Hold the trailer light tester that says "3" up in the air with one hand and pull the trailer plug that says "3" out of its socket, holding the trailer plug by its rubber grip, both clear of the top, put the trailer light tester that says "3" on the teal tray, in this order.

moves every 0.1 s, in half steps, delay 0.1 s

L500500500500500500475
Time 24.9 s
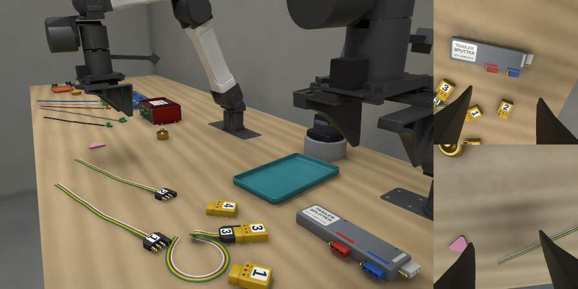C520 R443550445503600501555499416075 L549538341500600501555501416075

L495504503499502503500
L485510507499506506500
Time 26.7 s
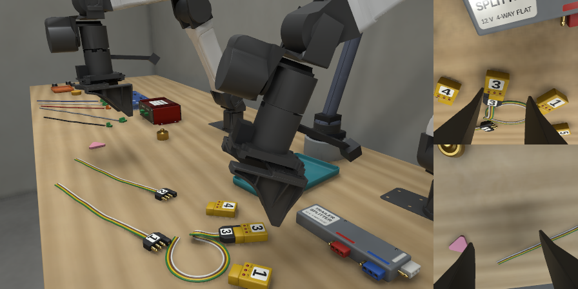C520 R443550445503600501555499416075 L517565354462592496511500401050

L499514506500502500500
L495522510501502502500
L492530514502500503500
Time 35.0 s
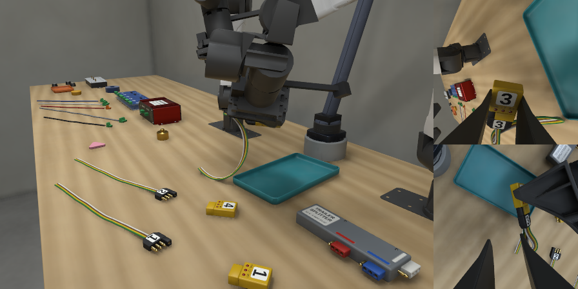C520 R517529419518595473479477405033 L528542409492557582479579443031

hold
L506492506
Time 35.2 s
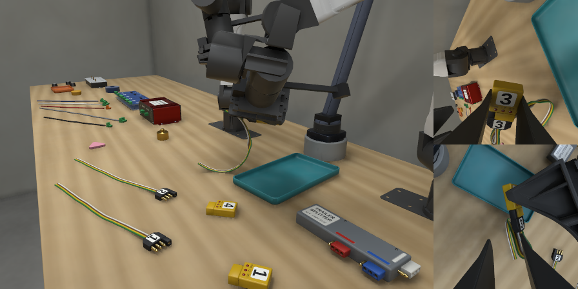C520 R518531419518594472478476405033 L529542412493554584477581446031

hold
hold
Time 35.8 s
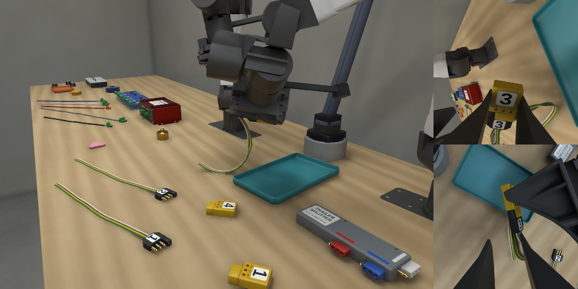C520 R518531419518594472478476405033 L529542412494554584477581446031

hold
R502504499494498501500
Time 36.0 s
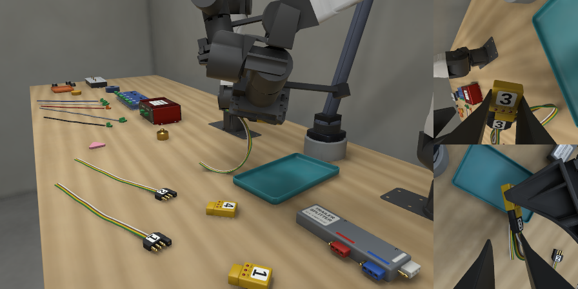C520 R518531419518594472478476405033 L529542412494554584477581446031

R501508497488498503500
R499516494479496504500
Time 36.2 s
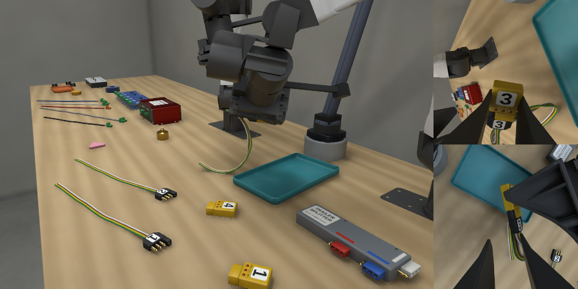C520 R517532419517594469478473406033 L529542412494554584477581446031

R498524489471496506500
R499530487466494507500
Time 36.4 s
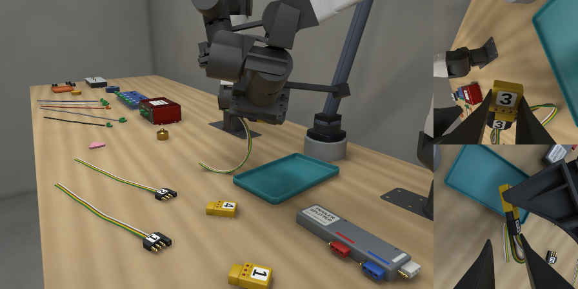C520 R517534418516591461480464409033 L529542412494554584477581446031

R497530488465494508500
R496530486470494505500
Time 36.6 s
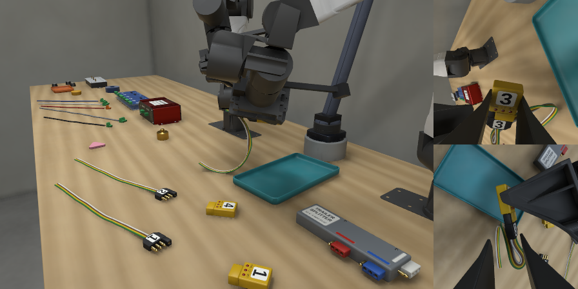C520 R517537416514586451483453413033 L529542412494554584477581446031

R497530488476496503500
R499528484
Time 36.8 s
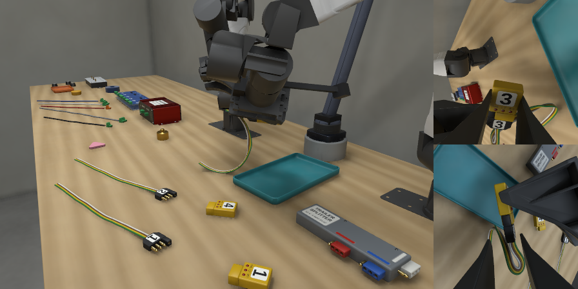C520 R517540415514582444484446417033 L529542412494554584477581446031

R502526485494498501500
R503520486
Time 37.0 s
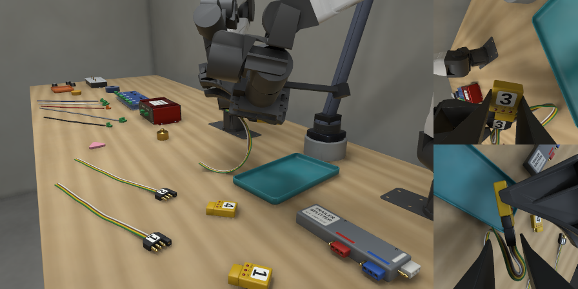C520 R517542413514580442485444419033 L529542412494554584477581446031

R504518491500498500467
R501516494
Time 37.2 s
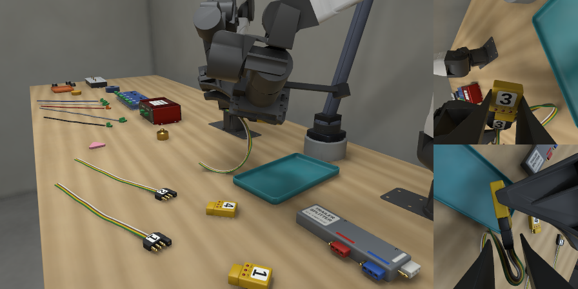C520 R517543412514580441486443419026 L529542412494554584477581446031

R501514497
hold
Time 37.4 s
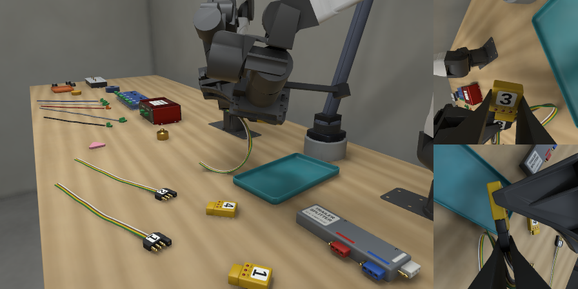C520 R517543411514579441486442420009 L529542412494555584478581446031

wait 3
R479518501504508507500 L528492504504502488500
R457520499505516516500 L553494505505502474500
R440522498505522523500 L573494504503504460500
R418524497506530529500 L594494503502504450500
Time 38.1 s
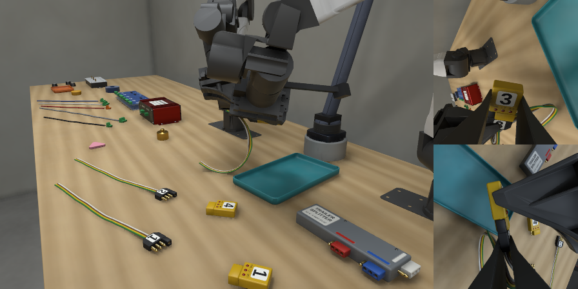C520 R516544411512579441485442420009 L530542412495554584479581446031

R397526498508536535500 L613492503500504436500
R379526498508542542500 L630490501500504425500
R363528500509548549500 L646488501498504414500
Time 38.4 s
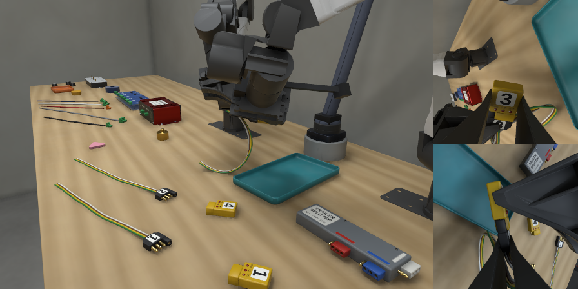C520 R516544411512579440485442420009 L531542412496554584479582446031

R346526502510554555500 L663486500499506404500
R331524504511560559500 L676482499497506396500
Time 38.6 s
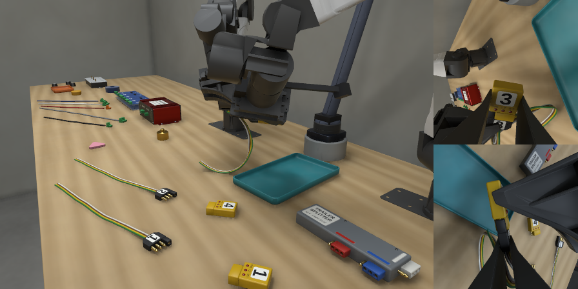C520 R515544411511580441484442420009 L531542413496554584480582446031

R317522508511566564500 L688478499496506387500
R303522509512570568500 L699474499495506378500
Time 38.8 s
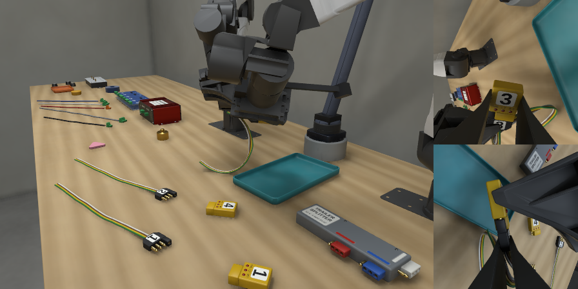C520 R515544411511580441484442420009 L532542413497554584482582447031

R293520511512574573500 L707470496495506374500
R291520512513574574500 L707468496495508374500
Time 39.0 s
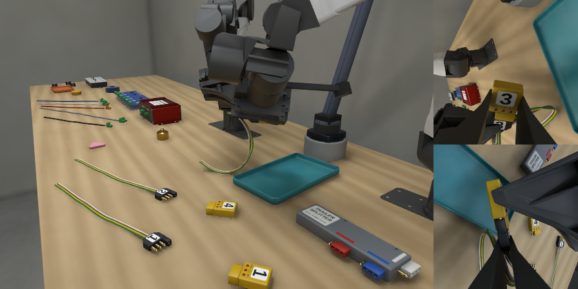C520 R515544411511580441484442420009 L532542413497554584483583447031

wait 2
R279518515514578579500 L716464495493508368500
R265518519516584582500 L728458495492508359500
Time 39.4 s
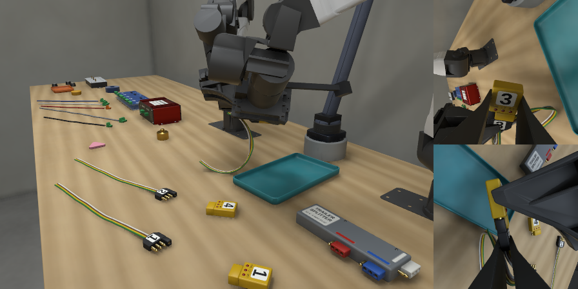C520 R515544411511580441484442420009 L532542413498553585484583447031

R254516521516588587500 L737454494491508353500
R248516522517590588500 L741452494491510350500
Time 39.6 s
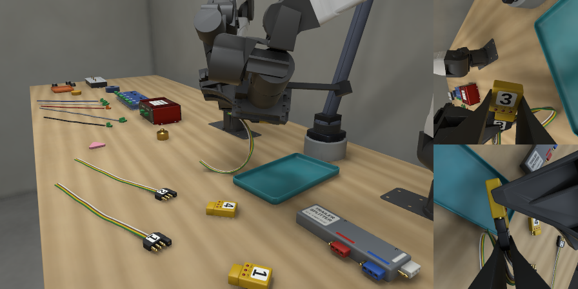C520 R515545411510580441483443420009 L533542413498553585485584447031

R247514525 L740450492490510351500
hold
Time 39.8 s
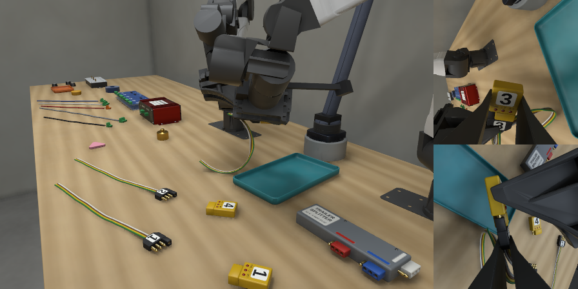C520 R514545411510580441483443420009 L533542413499553585486584447031

R500500500500500500500 L500500500500500500500
hold
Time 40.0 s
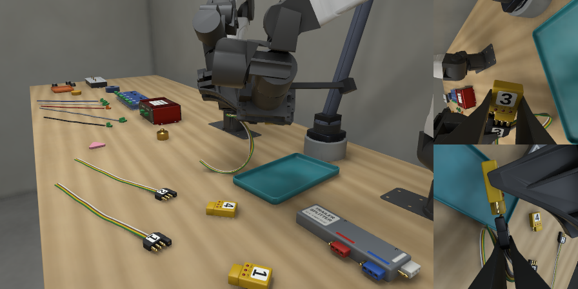C520 R510545412506581442480444420009 L538544412504555583494583445031

hold
hold
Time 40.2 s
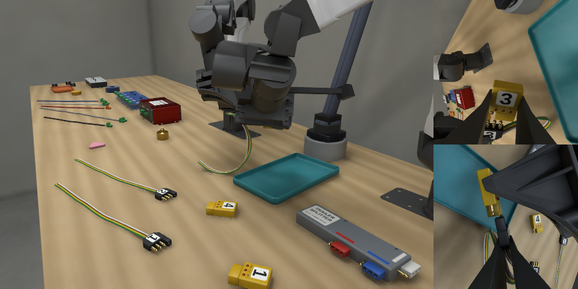C520 R516544412514580441482444419009 L533545413497556583484582444031

hold
hold
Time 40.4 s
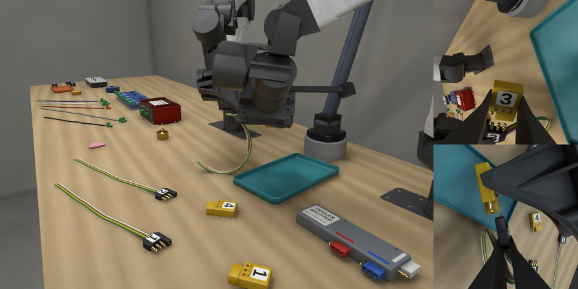C520 R515544412512580442483444419009 L533544413498555583486582445031

hold
hold
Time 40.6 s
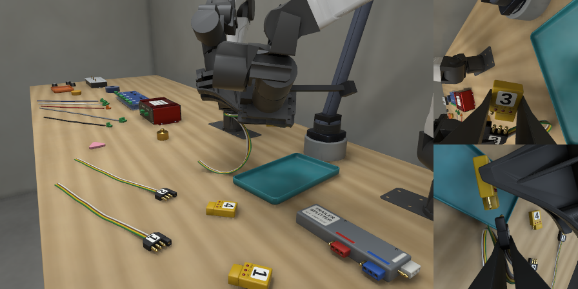C520 R515545411511580442483444419009 L534544413499555583487583445031

R486500497498500504500 L504484502499502503500
R472500501496500505500 L510486501493502504500
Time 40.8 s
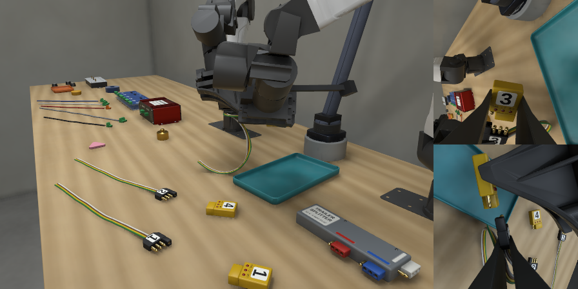C520 R514545412510580442483443419009 L534543413499556583487582445031

R453498508493496507500 L514496496484500508500
R436500514489494509500 L515504493473500510500
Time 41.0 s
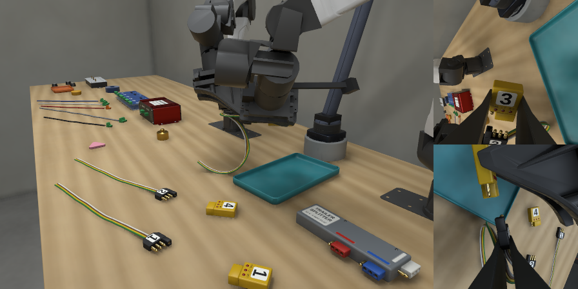C520 R510545412509580441485442420009 L535543412498560580485579441031

R430504520483490515500 L514516492465500508500
R437510523477486519500 L511524491461500505500
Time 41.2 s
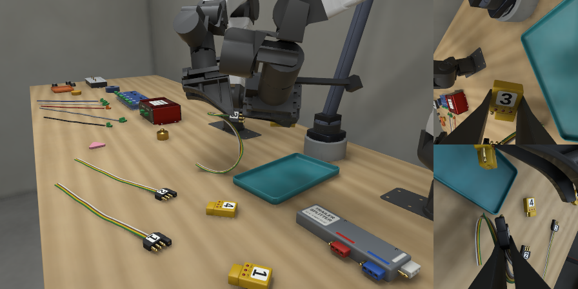C520 R503545414507578437490438422009 L536545411497568573483571432031

R442512524473482524500 L504526491459500506500
R447514524471482525500 L498522489459500509500
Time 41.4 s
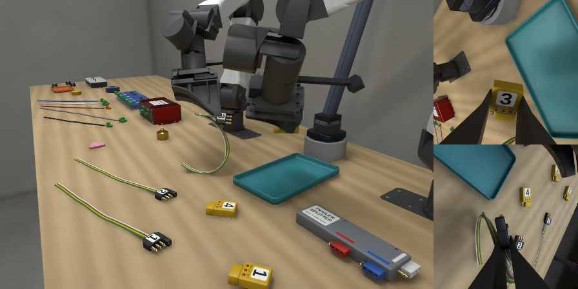C520 R497547417505573432499432427009 L537549410497578562482561423031

R452520521473482524500 L495518492461500513500
R458530519476484522500 L495518492462498512500
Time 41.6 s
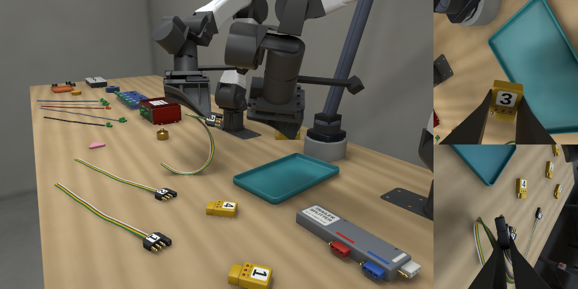C520 R492549419503567426509426434009 L537551409494586551480549415031

R467546516480486517500 L495520492461498510500
R476564510486490511500 L495522492460500511500
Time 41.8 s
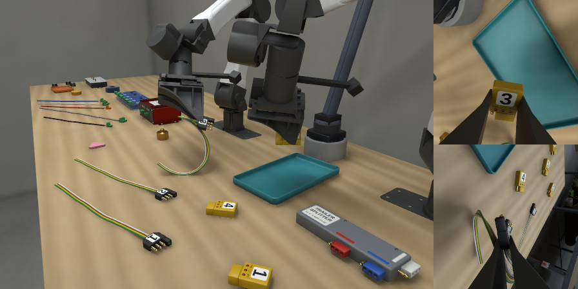C520 R488553420502562421517422440009 L537554408492592539479537409031

R483576506490494506500 L496528493461500510500
R486578504493496504500 L499538494465500508500
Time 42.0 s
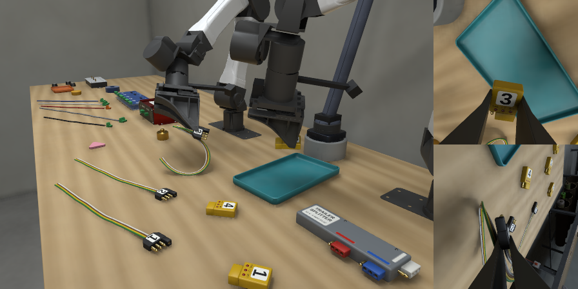C520 R486560421502559419520421442009 L537556407489596526478523405031

R490566504495496503500 L499550494468498506500
R495552503 L501562494472498504500
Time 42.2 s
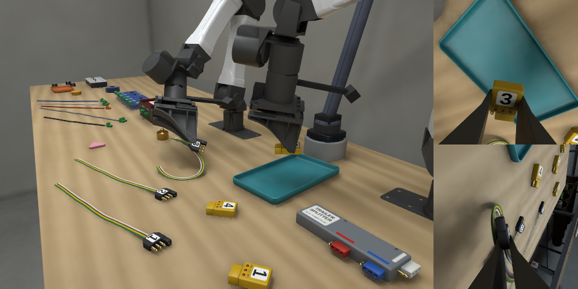C520 R484567421502558419522420443009 L537560407486598516478513403031

R498534504 L504562495480500503500
R499522503 L503552498488500500500
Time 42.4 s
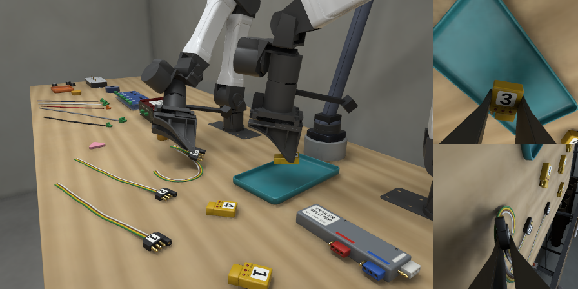C520 R484571421502558418523420444009 L537566406485598509478505403031

L503536498
L502524499
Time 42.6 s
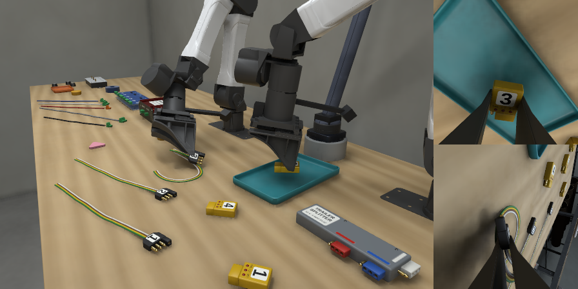C520 R484572421502558418522420444009 L537569406485599507478504403031

R502504503
hold
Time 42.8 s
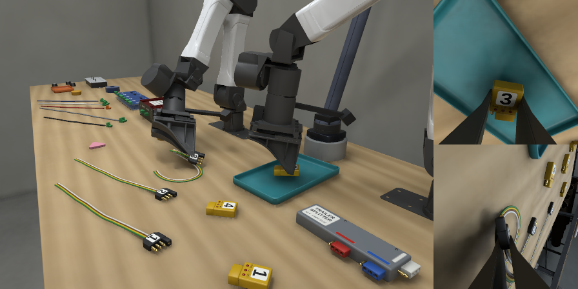C520 R484572421502558418523420444009 L537570406485599507478504403031

L503508498
hold
L503510498
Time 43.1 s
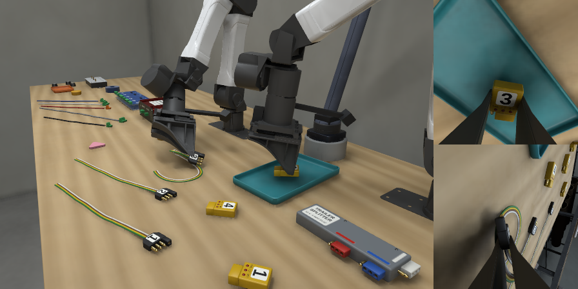C520 R484572421502558418522420444009 L537570406485599507478504403031

R503504501 L502518499
R504508502 L501526497
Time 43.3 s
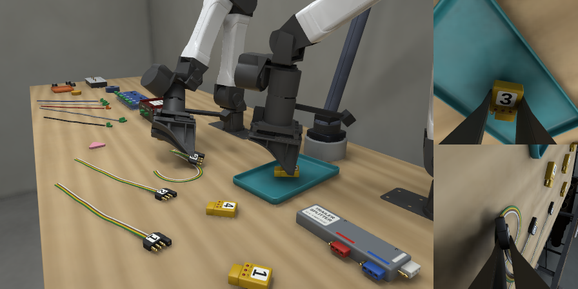C520 R484572421502558418522420444009 L537571406485599507478504403031

R504508502 L501526497
R503508501 L502518496
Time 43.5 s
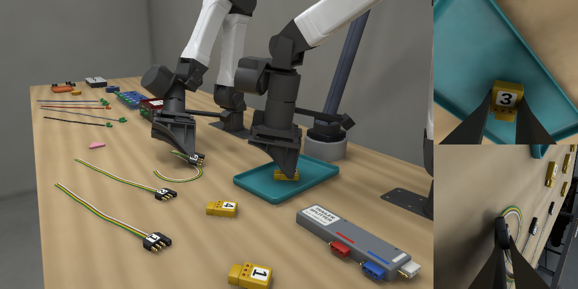C520 R484573421502558419522420444009 L537572406485599507478504403031

L502520496
hold
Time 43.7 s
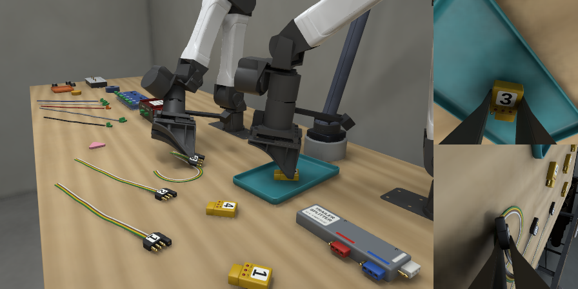C520 R484573421502558418523420444009 L537572406485599507478504403031

R504502502
hold
R506500501500498500515 L501518497497500499514
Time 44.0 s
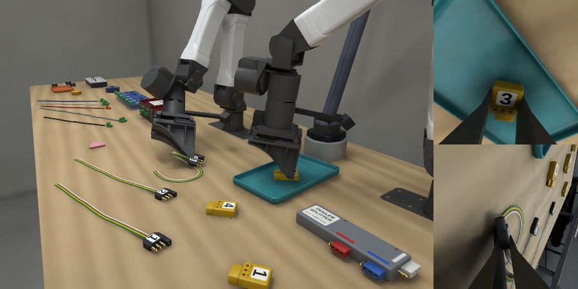C520 R484573421502558418523420444009 L537572406485599507478504403031

R506492499 L501508497
R506484499 L501498497
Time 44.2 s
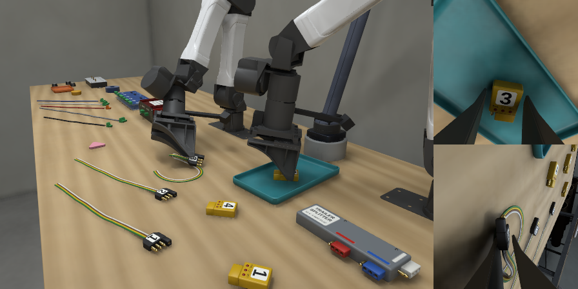C520 R484573421502558419523420444024 L537573406485599507478503403045

R504480502 L502490499
R499482506 L500480500
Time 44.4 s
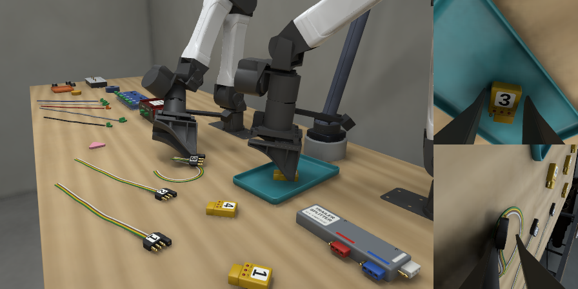C520 R485572422503558419522421443024 L538573406486599506478503403045

R495480515497500502500 L496462500
R494476525 L499444498502498503530
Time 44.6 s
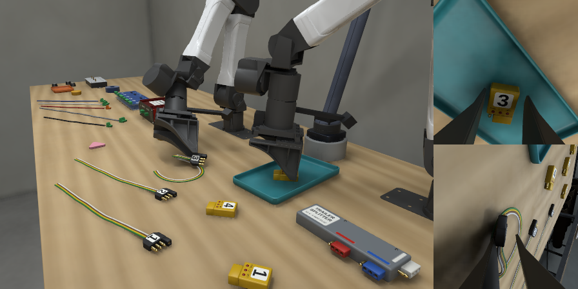C520 R485571423503558419522421443024 L538570405487599505478502403045

R496468531498500501500 L505430490502496503500
R499462533503498501540 L516426476502492503500
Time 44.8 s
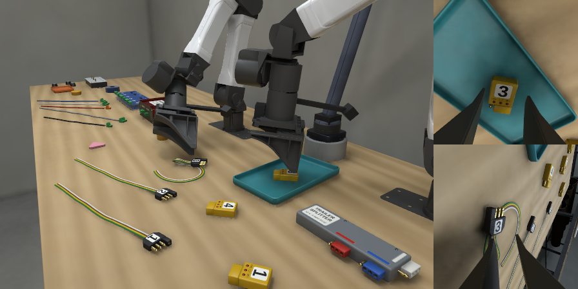C520 R484569426502558419522421444024 L539564405487599506479503402070

R501448535506496501540 L524426466501488502500
R502434537507494503540 L528432461500486500500
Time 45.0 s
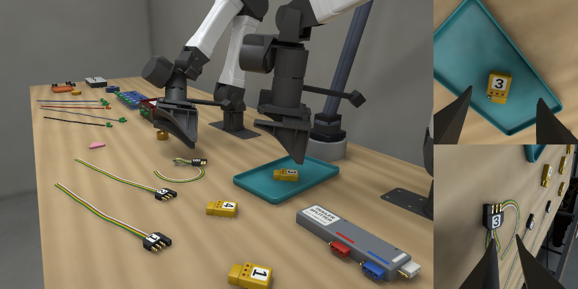C520 R485565430503560420523422442047 L541558401487599505482503402075

R504426537509494504528 L523446469500490500500
R507426538509496504500 L515462479501492502500
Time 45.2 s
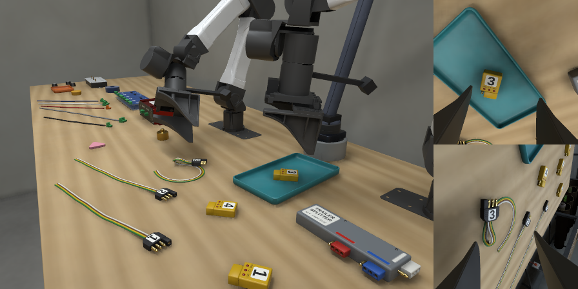C520 R485558434504563423525424439064 L544553398487599505485503401075

R506438532508496502500 L507476489
R501458521
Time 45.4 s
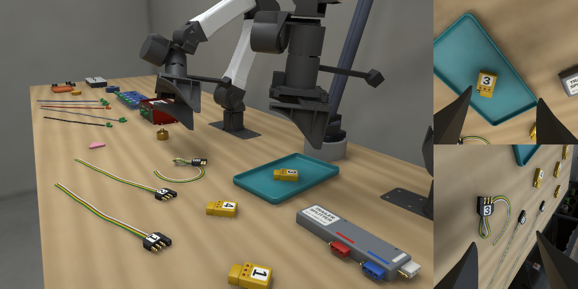C520 R486552437504566425526426438075 L545551397487599504487503401075

R499476510 L497492499
R498486504501500502500
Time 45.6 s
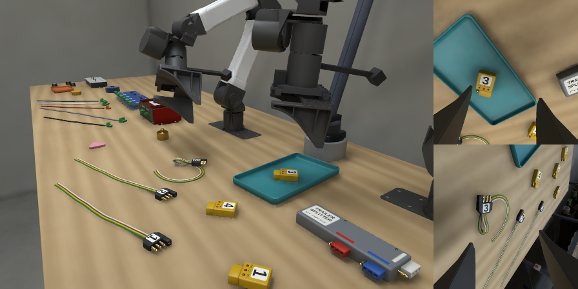C520 R486550438505566425526427437075 L546551397487599504487503401075

R498490501
hold
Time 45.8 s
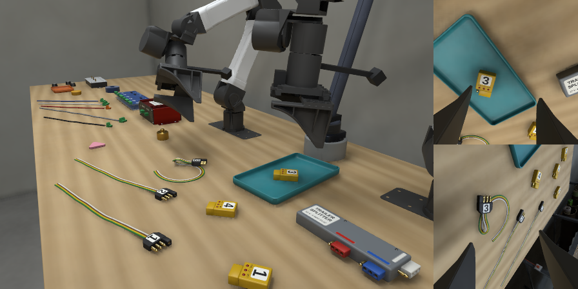C520 R486550439505567426526427436075 L546551397487599504487503401075

hold
hold
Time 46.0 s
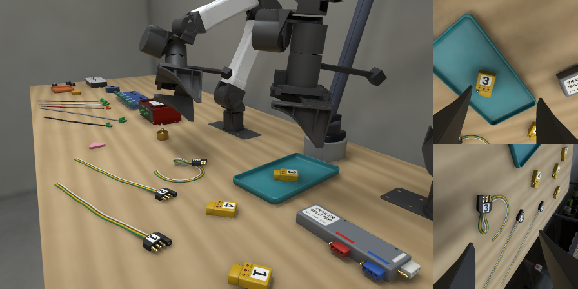C520 R486550439505567426526427436075 L546551397487599504487503401075

hold
hold
